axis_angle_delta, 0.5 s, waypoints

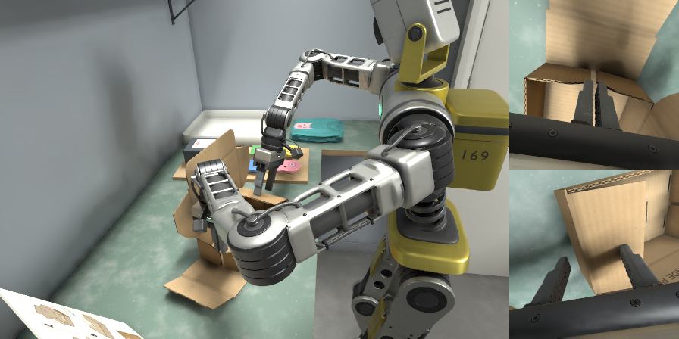R 400 -17 106, 16 32 -94, 16 93 34, 65. L 447 202 69, 1 0 -100, 98 -21 1, 5. Base. Camera 142 763 643, 30 -82 -50, -95 -30 -6

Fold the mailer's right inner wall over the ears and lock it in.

right position: 0.3 1.6 -4.5; rotation: -0.68 -0.72 -0.12 18.4; gripper: 5.3
left position: 0.0 0.1 -0.9; rotation: -0.37 0.93 -0.05 0.5; gripper: 0.9
base: 0.0 0.0 0.0
